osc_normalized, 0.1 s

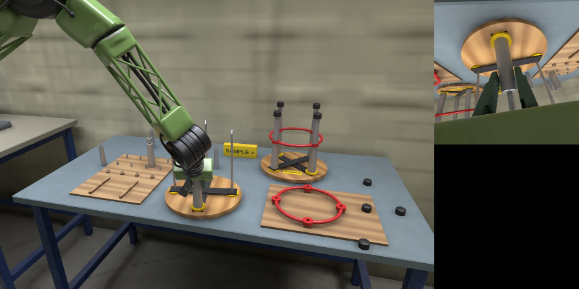R 934 -111 101, 20 55 -81, -94 34 0, 31. Base. Camera 739 -944 584, 28 88 -37, 95 -31 -2

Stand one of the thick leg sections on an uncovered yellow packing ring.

[0.000, 0.000, 0.000, 0.000, 0.000, 0.000, 0.22, 0.000, 0.000, 0.000]
